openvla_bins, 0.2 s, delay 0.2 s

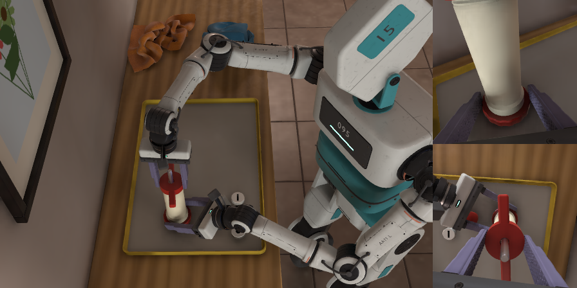R -126 107 1494, 4 63 77, -99 -5 9, 66. L -118 212 1622, -75 3 66, 45 -70 55, 84. Base. Camera 1410, -4 -63 -77

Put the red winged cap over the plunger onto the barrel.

128 128 128 131 185 197 112 128 128 128 128 128 128 148 128 128 128
